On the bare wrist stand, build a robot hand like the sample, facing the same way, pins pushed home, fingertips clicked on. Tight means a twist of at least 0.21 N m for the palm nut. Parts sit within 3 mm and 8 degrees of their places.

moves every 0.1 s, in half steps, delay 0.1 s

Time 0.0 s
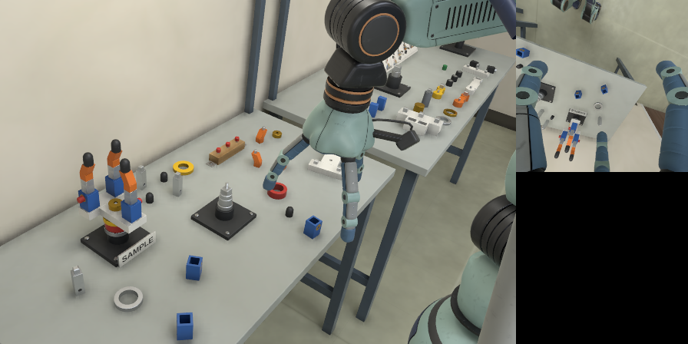C534 R534605392500600500431500428142t500418647i571541647m429541647e617536416

hold
B504500502
B515499506
B530498513
B543497518
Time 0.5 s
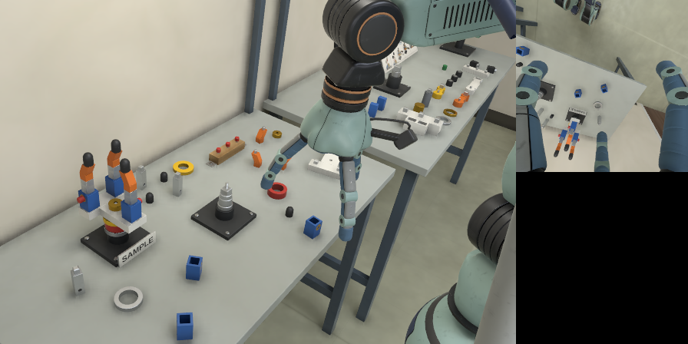C534 R532605392500600500432500427142t500418647i571541647m429541647e615536418

B553497522
B558497525
B559498526
B556498524
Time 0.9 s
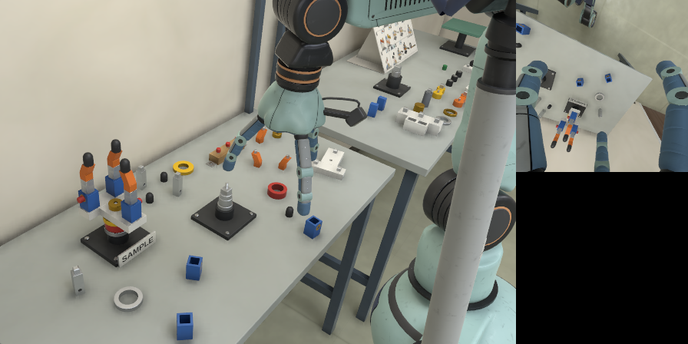C534 R517605404500600500437500422142t500418647i571541647m429541647e600536434

B549497521
B538498517
B525499511
B511499505
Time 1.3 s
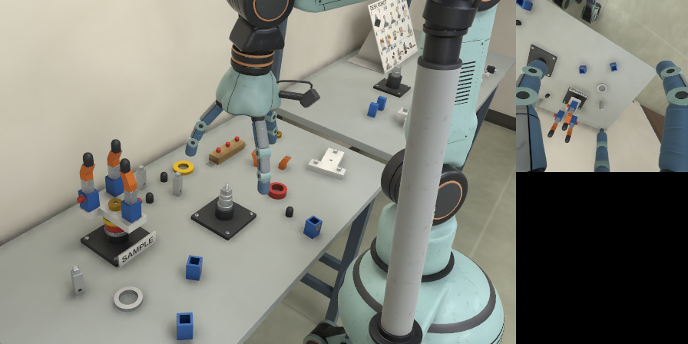C534 R504606413500600499441500419142t500418647i571541647m429541647e583536448

hold
hold
hold
hold
